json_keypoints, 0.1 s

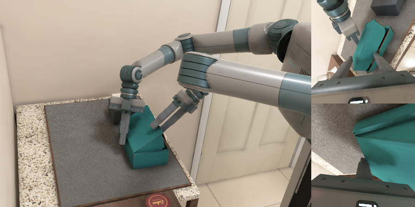R 653 -161 70, 12 52 -85, -98 22 0, 0. L 520 -162 139, 68 14 -72, -50 -62 -60, 85. Base. Camera 717 900 901, -14 -84 -52, -99 11 8
{"right": {"points": [639.0, -223.0, 172.1, 663.2, -163.3, 70.4, 643.7, -158.9, 70.3]}, "left": {"points": [437.9, -178.9, 224.6, 493.6, -194.1, 107.0, 546.0, -129.0, 170.1]}, "base": [0.0, 0.0, 0.000]}

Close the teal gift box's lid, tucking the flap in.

{"right": {"points": [636.4, -223.0, 170.9, 660.1, -163.3, 69.1, 640.6, -158.9, 69.1]}, "left": {"points": [442.9, -178.1, 219.9, 500.3, -192.6, 103.1, 551.5, -127.6, 167.0]}, "base": [-0.2, 0.0, 0.000]}
